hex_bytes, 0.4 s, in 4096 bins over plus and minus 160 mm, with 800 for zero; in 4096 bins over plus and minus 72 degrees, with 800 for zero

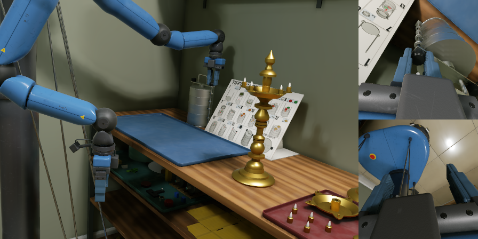R -199 493 1011, 0 100 0, 11 0 -99, 94. L 186 229 1762, 0 100 0, -87 0 50, 24. Base. Camera 1308, 2 24 97, 100 -8 0

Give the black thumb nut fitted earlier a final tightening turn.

8008008008008008000007F97FC7FF7FE7FF9AFD0C800800800
